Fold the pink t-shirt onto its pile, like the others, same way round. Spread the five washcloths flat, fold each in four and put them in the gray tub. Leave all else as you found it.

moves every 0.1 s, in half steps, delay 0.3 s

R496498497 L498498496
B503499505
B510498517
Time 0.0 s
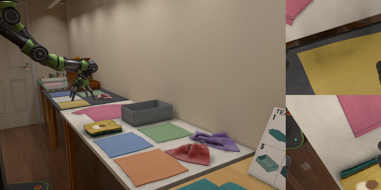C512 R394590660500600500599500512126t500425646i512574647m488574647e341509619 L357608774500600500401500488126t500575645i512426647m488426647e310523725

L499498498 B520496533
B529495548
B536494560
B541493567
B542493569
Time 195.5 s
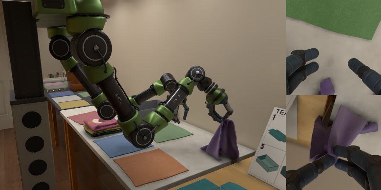C512 R585583503532593518423515562000t500494640i512508644m488508644e491585473 L549601564508600504579491561043t500531645i512470647m488471647e451580552

hold
hold
hold
hold
hold
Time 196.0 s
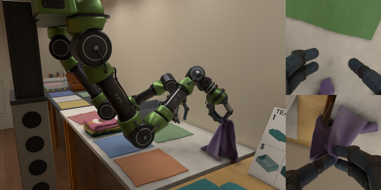C512 R585583503532593518423515562000t500494640i512508644m488508644e491585473 L549601564508600504579491561043t500531645i512470647m488471647e451580552

R502476504499496494500 L481488506500498500500
R505456509500492491500 L466480512501494497500
R508440511498488488500 L452472517501492497500
R508438511498486488500 L449470519501490497500
R509438513498486488500 L449470519501490497500
R509438513499488489500 L450470521501490497500
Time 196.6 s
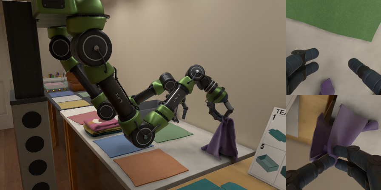C512 R586579503535592519422518560000t500494640i512508644m488508644e492584474 L546600565509600504577491563043t500531645i512470647m488471647e448582552

R509440513499488489500 L451470520501492497500
R510438510500486488500 L450470521499490498500
R508438511500486487500 L449470519499490498500
R510438510500486487500 L449470519501490497500
R508438511498488488500 L451472518502492499500
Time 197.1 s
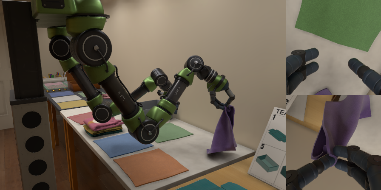C512 R589566506541589521418525552000t500494640i512508644m488508644e497581477 L536593569511599505573488568043t500531645i512470647m488471647e443585553

R511442512499488489500 L451472518501490497500
R516456516495490491500 L453474519496488493500
R520476521493490495500 L456480519495486487500
R523490526490492499500 L459482520493484483500
R526496527488494500500 L459486520492482481500
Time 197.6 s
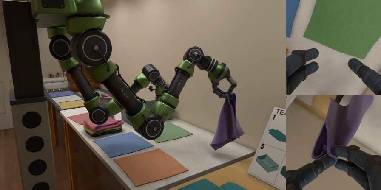C512 R592553509546585524416533543000t500494640i512508644m488508644e502577479 L525587573513599506567487573043t500531645i512470647m488471647e438587554

R526496527488494500500 L460484522492482481500
R526496527488494500500 L460486522490482482500
R526494527488492500500 L459486520490484482500
R526496527488492500500 L459486520492484481500
R526496527490494499500 L459486520492484481500
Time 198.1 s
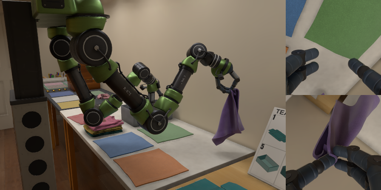C512 R598551514545587520414537536000t500494640i512508644m488508644e506573483 L517584578525597503556483581043t500531645i512470647m488471647e429591555

R525496525490494499500 L462486518492484481500
R516496516493496499500 L473488513493488488500
hold
R501498502
hold
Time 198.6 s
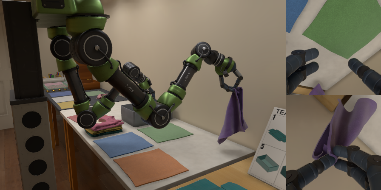C512 R604551520545588515413539529000t500494640i512508644m488508644e509569487 L509581582538593501543482588043t500531645i512470647m488471647e420593556

hold
hold
hold
hold
hold
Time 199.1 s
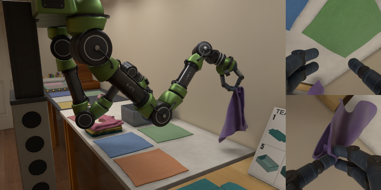C512 R604551520544588514412539528000t500494640i512508644m488508644e510568487 L508580582539592500541482589043t500531645i512470647m488471647e420593556

hold
hold
hold
hold
hold
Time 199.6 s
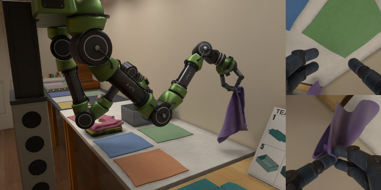C512 R604551520545588515412540528000t500494640i512508644m488508644e510568487 L508580582539592500541482589043t500531645i512470647m488471647e420593556

hold
hold
hold
hold
hold
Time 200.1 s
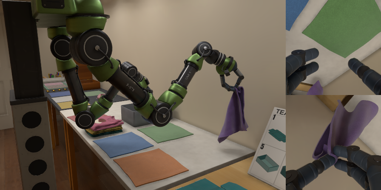C512 R604551520545588515412540528000t500494640i512508644m488508644e510568487 L508580582539592500541482589043t500531645i512470647m488471647e420593556

hold
hold
hold
hold
hold
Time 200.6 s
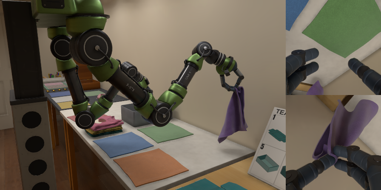C512 R604551520545588515412540528000t500494640i512508644m488508644e510568487 L508580582539592500541482589043t500531645i512470647m488471647e420593556

hold
hold
hold
R486508503496500500500
R474520507494502501500
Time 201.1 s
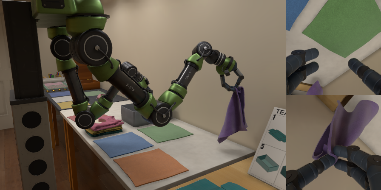C512 R604551520545588515412540528000t500494640i512508644m488508644e510568487 L508580582539592500541482589043t500531645i512470647m488471647e420593556

R467528511492502502500
R466530512492502502500
R466530512489502501500
R465530510489502501500
R465532510492502502500
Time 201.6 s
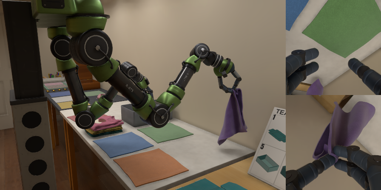C512 R601554522544589511412540527000t500494640i512508644m488508644e506571488 L508580582539592500541482589043t500531645i512470647m488471647e420593556

R465532510495502503500
R465534510496502505500
R466534512496500505500
R466534509496500505500
R466534509496500505500
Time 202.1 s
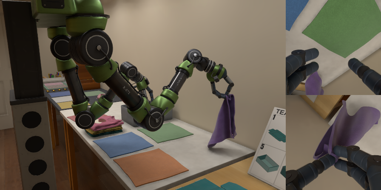C512 R594561524543590505412540526000t500494640i512508644m488507644e500575488 L508580582539592500541482589043t500531645i512470647m488471647e420593556

R466534509496500505500
R466536509
R466534509495502503500
R465536510495502503500
R465534510496502505500
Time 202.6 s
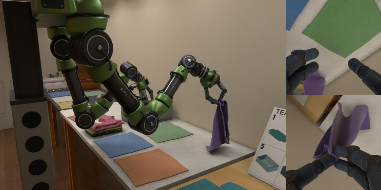C512 R587569526540592502411538525000t500494640i512508644m488507644e494578488 L508580582539592500541482589043t500531645i512470647m488471647e420593556

R466534509496500505500
R465534510
R465536510496500502500
R463538511496500502500i500482491
R463536511496500502500
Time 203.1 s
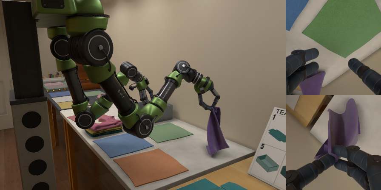C512 R579577528537593499410536524000t500494640i512508644m488507644e489581487 L508580582539592500541482589043t500531645i512470647m488471647e420593556

R462536509496502502500
R462536509497502504500
R463538511497500504500
R463538511497500504500
R463538511496500502500
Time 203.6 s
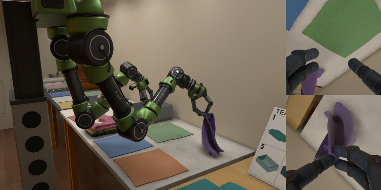C512 R572585531536593496410536524000t500494640i512508644m488507644e483585485 L508580582539592500541482589043t500531645i512470647m488471647e420593556

R465536510
R474524507496500502500
hold
hold
R499500498
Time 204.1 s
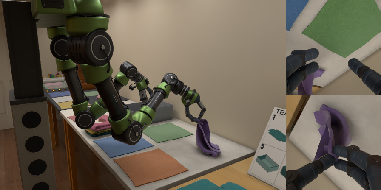C512 R564593533534594494409535524000t500494640i512508644m488507644e477587483 L508580582539592500541482589043t500531645i512470647m488471647e420593556

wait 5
R499500498
hold
hold
R485512501
R473524505498500501500
R465532510499500503500
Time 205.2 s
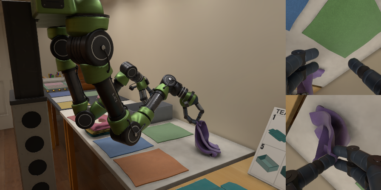C512 R564595533534594494409534523000t500494640i512508644m488507644e477587483 L508580582539592500541482589043t500531645i512470647m488471647e420593556

R465532510500502504500
R465534510500502504500
R465534510499500507500
R465534510499500507500
R465532510499500507500
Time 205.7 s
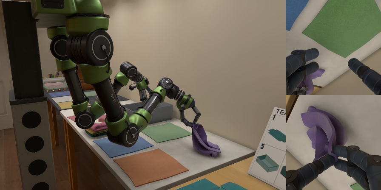C512 R558600535532595493408533524000t500494640i512508644m488507644e474588482 L508580582539592500541482589043t500531645i512470647m488471647e420593556

R464532508
R464534508501500506500
R464534508501500506500
R463532511499500507500
R465528510499500507500
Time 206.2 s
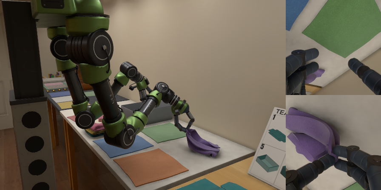C512 R550608537528596492407529524000t500494640i512508644m488507644e470590480 L508580582539592500541482589043t500531645i512470647m488471647e420593556

R465526510501500506500
R466524509502500508500
R465522507504500507500
R465520507502500508500
R465520507502500508500
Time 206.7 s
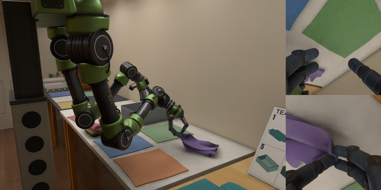C512 R543614540523597493406524524000t500494640i512508644m488507644e468590479 L508580582539592500541482589043t500531645i512470647m488471647e420593556

R465522510502500508500
R468522508t500520488
R476514506502500504500
R488506502
hold
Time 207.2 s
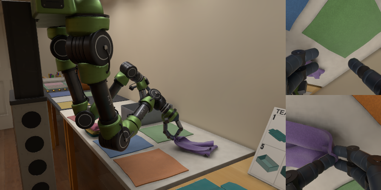C512 R536619542517598494405518524000t500494640i512508644m488507644e466591478 L508580582539592500541482589043t500531645i512470647m488471647e420593556

hold
hold
R503498480501496502500 L506500499502502504500
R509498463501492502500 L515500499505506509500
R513498449501490502500 L521500497505508513500
R516500446501488502500 L521500497507510517500
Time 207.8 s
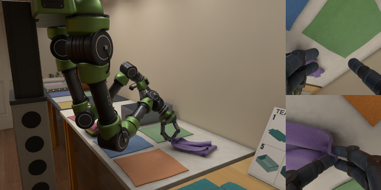C512 R534621542516599495405517524000t500494640i512508644m488507644e465591477 L508580582539592500541482589043t500531645i512470647m488471647e420593556

R516500446501488502500 L521502497507510517500
R516500446501488502500 L521500500506510515500
R516498446500488500500 L521500500506510515500
R514498447500488500500 L520500498506510515500
R514498447500488500500 L521500497506510515500
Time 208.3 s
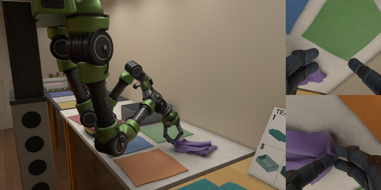C512 R537621532515599497403515517000t500494640i512508644m488507644e463593469 L513581582529596502549483586043t500531645i512470647m488471647e428591557

R514498447501488502500 L521500497506510515500
R514498447501488502500 L522500499506510515500
R515500448501488502500 L524500498506510515500
R517500452501490502500t500520488 L531504490504508511500
R517500456501492502500 L539506479504508507500
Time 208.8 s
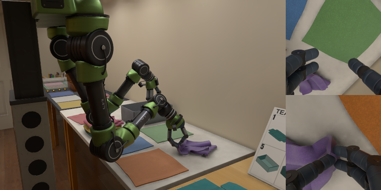C512 R540621521514599499401514508000t500495640i512508644m488507644e459594462 L517581582518598504557486581043t500531645i512470647m488471647e436588557

R517498461501492502500 L544510472502508504500
R517498461501492502500 L545510469501508502500
R517498461501492502500 L545512469499508503500
R518498463501492502500 L546512468498508501500
R517498464501492502500 L547510470498508501500
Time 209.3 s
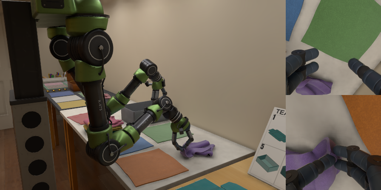C512 R544621511512599500401512501000t500495640i512508644m488507644e457595458 L525583579511599506563488577043t500531645i512470647m488471647e443585556

R517498464501490502500 L547510470498508501500
R517498464501490502500 L547510470501508502500
R518498463501492502500 L546512468501508502500
R518498463501492502500 L546510468499508503500
R517498461502492504500 L546510468498510501500
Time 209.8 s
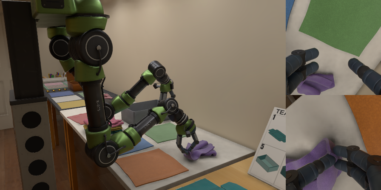C512 R548621503510599502401511495000t500495640i512508644m488507644e456595457 L536586573509599505567490573043t500531645i512470647m488471647e449582554

R517498464502492504500 L546510471498510501500
R518498465501492502500 L542510473500508500500
R512498475 L530506479500506500500
hold
hold
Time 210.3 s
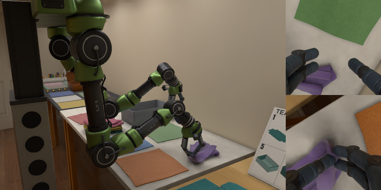C512 R553621495508600504401508489000t500495640i512508644m488507644e457595457 L546588566508600504572492569043t500531645i512470647m488471647e455578552

hold
hold
hold
hold
R496500502
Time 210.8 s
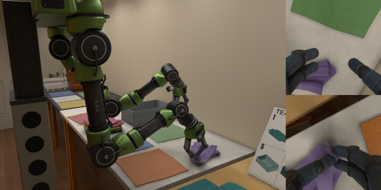C512 R554621493508600504401508487000t500495640i512508644m488507644e457595457 L549589564508600504574492567043t500531645i512470647m488471647e457577551

hold
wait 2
R492498514501502502500 L482496510500498500500
R485498526501506502500 L466494521500496500500
R482498537501508502500 L454492528
R479498541500510500500 L450492530500496500500
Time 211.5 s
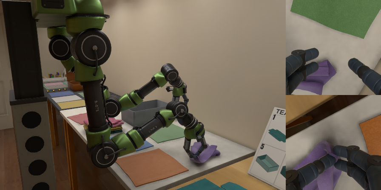C512 R554621493508600504401508487000t500495640i512508644m488507644e457595457 L549589564508600504574492567043t500531645i512470647m488471647e456577551

R479500541500510500500 L448492530500494500500
R478500539501510502500 L448492530500494500500
R480500538501508502500 L450492530498494501500
R480498538501508502500 L450492530
R480500538498510501500 L450492530500496500500
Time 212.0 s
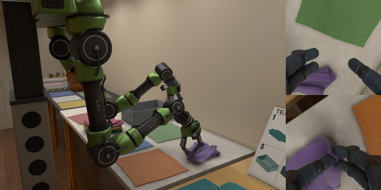C512 R550621501507600504400507494000t500495640i512508644m488507644e457595458 L540588570508600504571491570043t500531645i512470647m488471647e450581554

R478500539501510502500 L450492530500494500500
R478500539501510502500 L450492530
R481500540501510502500 L452492529500496500500
R480502543499510503500 L458496523499498503500
R482504546499510503500 L465500519498502505500
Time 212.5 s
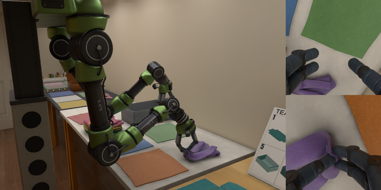C512 R546621509506600504400506501000t500495640i512508644m488507644e459595459 L529586576508600504569492572043t500531645i512470647m488471647e444584556

R480506547497508504500 L469504515498504505500
R481506549497508504500 L473504513498506505500
R479506550497508504500i500481491 L473504513498506505500
R481506549497510504500 L473504513497506506500
R481506549498510505500 L473504513497506506500
